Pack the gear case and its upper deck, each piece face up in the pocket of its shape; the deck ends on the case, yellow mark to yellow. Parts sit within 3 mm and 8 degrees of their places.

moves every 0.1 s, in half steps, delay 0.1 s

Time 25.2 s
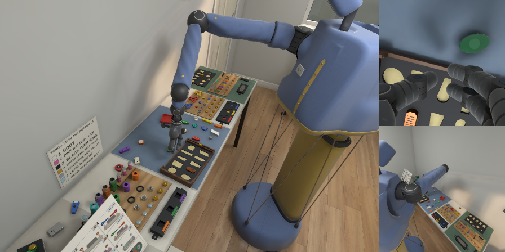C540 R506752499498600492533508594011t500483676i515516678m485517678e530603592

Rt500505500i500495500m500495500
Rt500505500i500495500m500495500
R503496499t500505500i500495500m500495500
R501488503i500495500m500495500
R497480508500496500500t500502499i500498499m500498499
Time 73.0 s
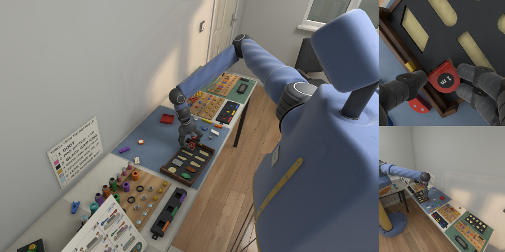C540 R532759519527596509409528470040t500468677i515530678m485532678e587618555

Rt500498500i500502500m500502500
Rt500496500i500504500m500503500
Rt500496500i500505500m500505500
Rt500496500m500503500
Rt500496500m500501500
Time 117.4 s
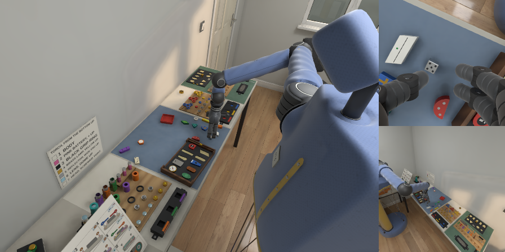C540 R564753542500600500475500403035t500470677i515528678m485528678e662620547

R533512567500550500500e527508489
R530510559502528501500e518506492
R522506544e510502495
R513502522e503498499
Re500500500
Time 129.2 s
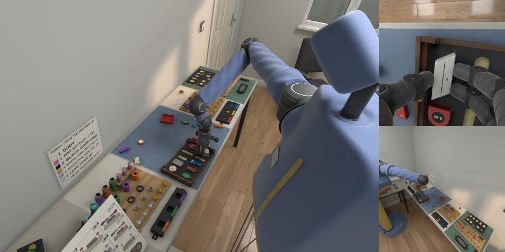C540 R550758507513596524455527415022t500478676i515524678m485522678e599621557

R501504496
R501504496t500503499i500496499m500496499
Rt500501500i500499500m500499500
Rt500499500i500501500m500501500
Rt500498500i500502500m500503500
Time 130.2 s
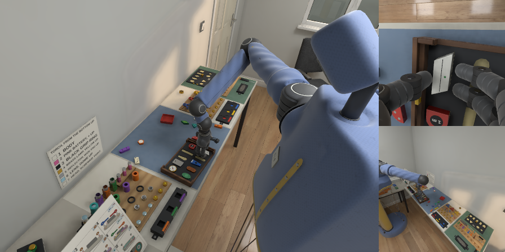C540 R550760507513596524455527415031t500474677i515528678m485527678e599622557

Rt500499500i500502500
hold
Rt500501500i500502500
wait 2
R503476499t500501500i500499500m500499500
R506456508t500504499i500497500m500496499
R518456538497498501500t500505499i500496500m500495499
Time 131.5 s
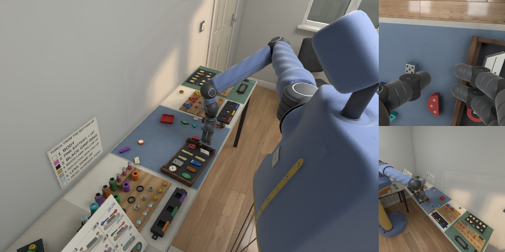C540 R559751528508598517460519410030t500473676i515526678m485525678e633618555

R543496613483482507500
R547502623483482507500
R549510624483482507500e578492473
R546514616487484506500e547496483
R540518608492488504500e518500492
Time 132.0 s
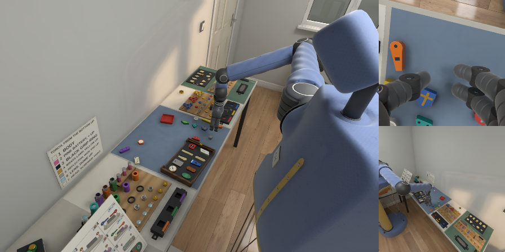C540 R570753559501600502474502403030t500473676i515526678m485525678e662614547

R532516584
R520510556502498501500
R512504526
hold
R501496498
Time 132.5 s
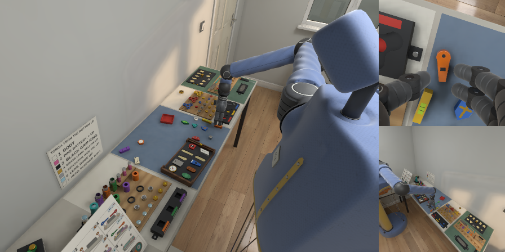C540 R577756575500600499478499402030t500473676i515526678m485525678e665614546

hold
R501498498
R501510496
R502524494500498500500
R502530494
R499526496t500502500i500498500m500497500e481508506
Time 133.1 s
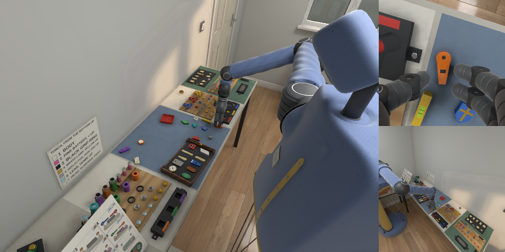C540 R577760575500600500479500402030t500473676i515526678m485525678e663614547

R501518496t500504500i500496500m500495500e485510505
R501510498t500504500i500496500m500495500
R503506499t500504500i500496500m500495500
Rt500504500i500496500m500495500
Rt500504500i500496500m500495500
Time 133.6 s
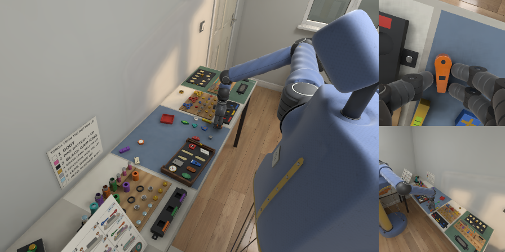C540 R577764575500600500479500402022t500477676i515522678m485520678e662615548

Rt500504500i500496500m500495500
Rt500501500i500496500m500495500
Ri500499500m500499500
Rt500504498i500498499m500497498
R497486490t500506498i500498499
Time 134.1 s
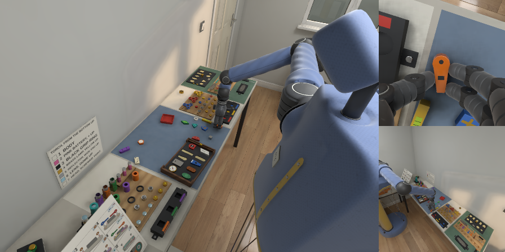C540 R577764575500600500479500402015t500479677i515518678m485516679e662615548

R490472481t500506498i500496498m500496498
R469464457500502500500i500496499
R449466429500506500500e476506508
R432470410500510500500e461510514
R427472402500514500500m500496499e452508517
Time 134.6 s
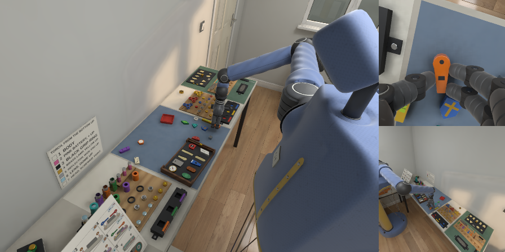C540 R570758566500600500477500403014t500480676i515518678m485516678e661615548

R424474398500516500500e440508519
R424474398498518499500e431510520
R426480399498518499500
R426482399498518499500
R426488397498518499500
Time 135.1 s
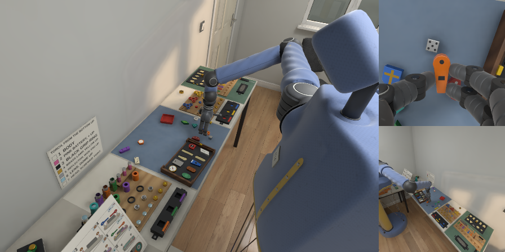C540 R550752540500600501463500407014t500480676i515518678m485516678e645617553

R424492397499518502500
R424500397499518502500
R426506397498516499500
R431510401498512499500
R434510411e385508495
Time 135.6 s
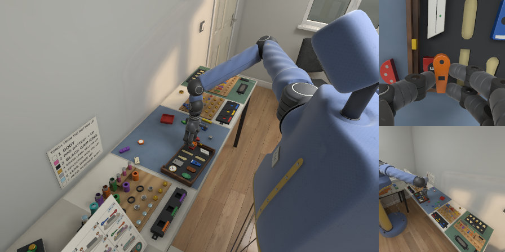C540 R529752514500600500448500414014t500480676i515518678m485516678e614618557

R449508429499504502500e411502494
R465502449
R487500472
R497498490
hold
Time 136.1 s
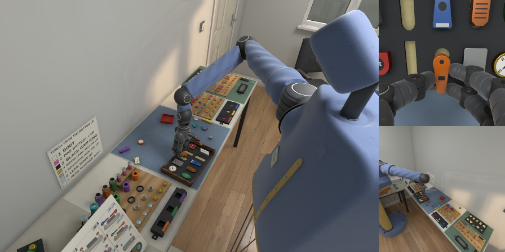C540 R516755497500600500445500417014t500480676i515518678m485516678e592620556

hold
R501508496500498500500
R502518494
R503520497500498500500
R503516499
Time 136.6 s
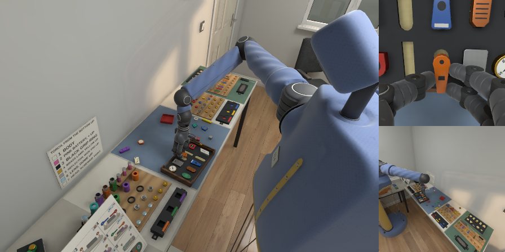C540 R516757497500600500446500416014t500480676i515518678m485516678e591620556

R503510499
R503508497
R501508496
R501508498t500504499m500497499
R501504498t500501500i500499500m500499500
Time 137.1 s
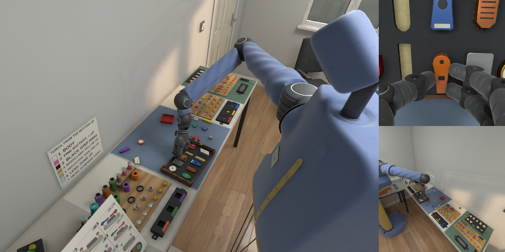C540 R517761497500600500446500416014t500480676i515518678m485516678e590622555

Rt500499500i500501500m500501500
Rt500498500i500503500m500502500
Rt500497500i500504500m500503500
hold
Rt500497500m500503500
hold
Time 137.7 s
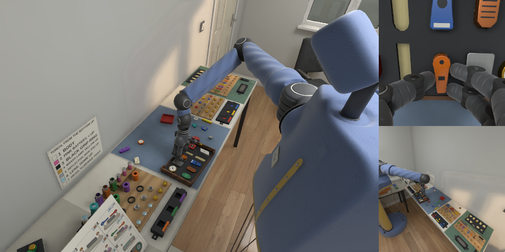C540 R517762497500600500446500416017t500479676i515520678m485517678e590622555

Rt500497501i500502501
Ri500503501m500502501
hold
Rt500497501i500503501
Ri500503501m500501500
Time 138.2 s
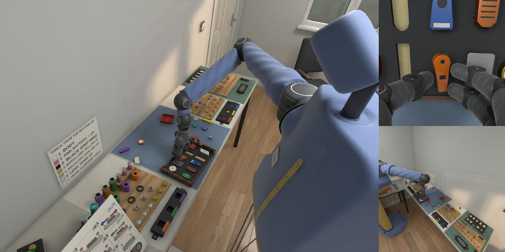C540 R516762497500600500446500416020t500477676i515521678m485519678e590622555

hold
R503498499i500503501
Rt500502501i500498501m500496500
Rt500504500i500496500
Ri500495500m500495500
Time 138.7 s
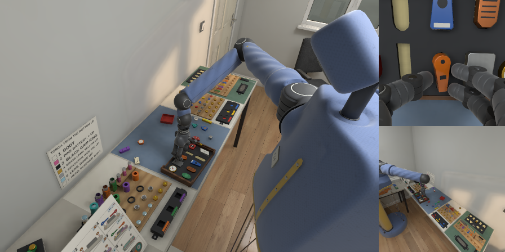C540 R517762497500600500446500416021t500477677i515522678m485519678e590622556

Rt500505500i500494500m500499500
Rt500502500i500498500m500501500
Rt500503499i500498499m500498499
Rt500503498i500497498m500496498
Rt500504498i500496498m500495499
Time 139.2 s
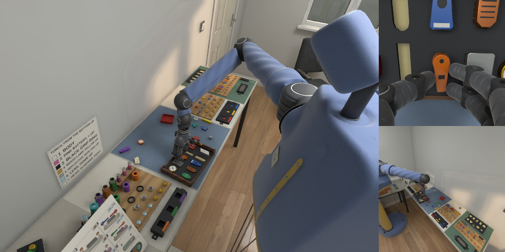C540 R517762497500600500446500416015t500480677i515519678m485517678e590622556

Rm500497500
hold
hold
Rt500502500i500498500m500499500
Rt500501500i500499500m500500499
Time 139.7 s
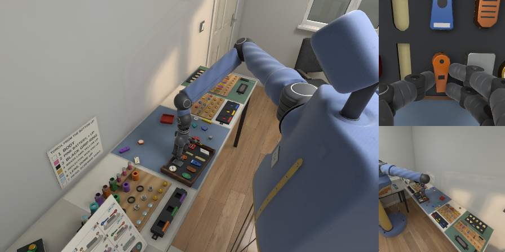C540 R517762497500600500446500416014t500480676i515518678m485515678e590622555

Rt500498500i500502500m500502500
Rt500497500i500503500m500503500
hold
hold
Rt500498500
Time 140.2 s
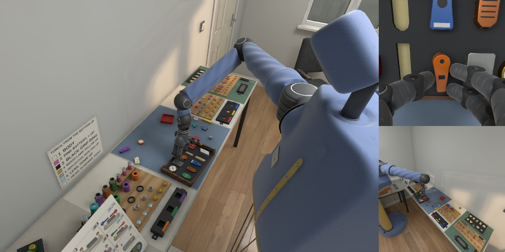C540 R517762497500600500446500416018t500478676i515520678m485518678e590622556

hold
Rt500498500i500502500m500501500
hold
R501498498m500501500
hold
Rm500501500
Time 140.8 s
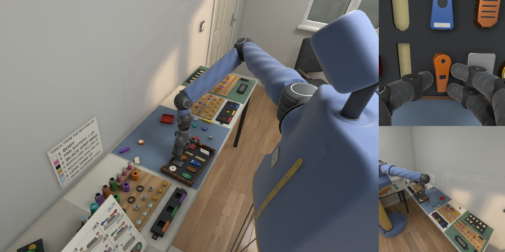C540 R517762497500600500446500416021t500477676i515522678m485518678e590622556

Rt500503500i500496500m500496500
hold
hold
Rt500503501i500501500m500501500
Rt500499500i500499500m500499500
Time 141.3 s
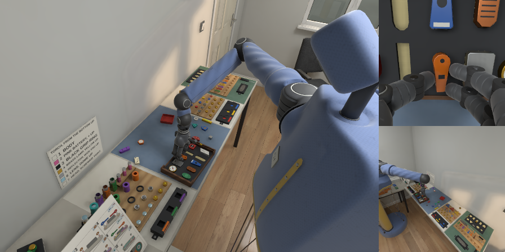C540 R516762497500600500446500416016t500479676i515519678m485516678e590622555

Rt500502499i500497499m500497499
hold
Rt500503499
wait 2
R501498496500496500500
R500498494500492500500
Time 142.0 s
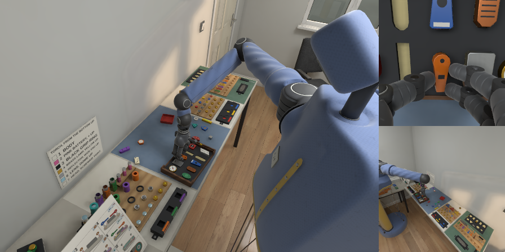C540 R517762497500600500446500416015t500480676i515519678m485515678e590622555

hold
Rt500502500i500498500m500499500
Rt500501500i500499500
Rt500499500i500501500m500501500
Rt500498500i500502500m500502500
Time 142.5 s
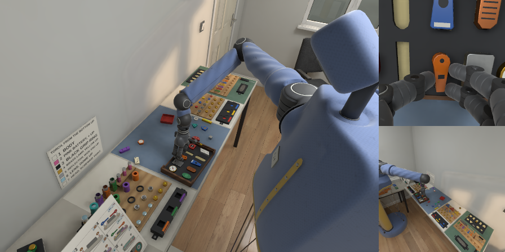C540 R516762497500600500449500414015t500479676i515519678m485515678e589622555

Ri500502500
hold
hold
Rt500499500m500501500
Rt500498500i500502500
hold
